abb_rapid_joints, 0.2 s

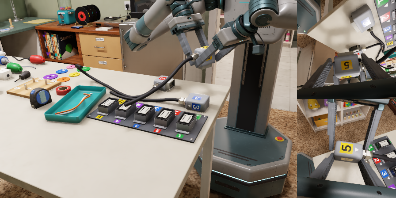R joints 59 36 -40 125 -101 94 7, 550 -93 147, 22 52 -82, 91 -40 -1, 72. L joints 83 26 -77 92 -62 70 129, 566 -61 153, -29 -65 -70, 92 -40 -1, 90. Torso joints 565. Camera 1422 221 436, -76 -48 -44, -51 86 -4
T_ROB_R: MoveAbsJ [59.1,36.5,-39.9,124.9,-100.6,93.8,7.4], vmax, fine, tool0;
T_ROB_R: g_MoveTo 72.1;
T_ROB_L: MoveAbsJ [83.2,25.5,-76.8,92.3,-61.7,70.4,129.0], vmax, fine, tool0;
T_ROB_L: g_MoveTo 90.2;
Set_torso [564.8];

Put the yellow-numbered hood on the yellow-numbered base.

T_ROB_R: MoveAbsJ [59.2,36.5,-39.9,124.9,-100.7,93.7,7.5], vmax, fine, tool0;
T_ROB_R: g_MoveTo 62.1;
T_ROB_L: MoveAbsJ [83.1,25.7,-76.8,92.7,-61.9,70.1,129.2], vmax, fine, tool0;
T_ROB_L: g_MoveTo 94.8;
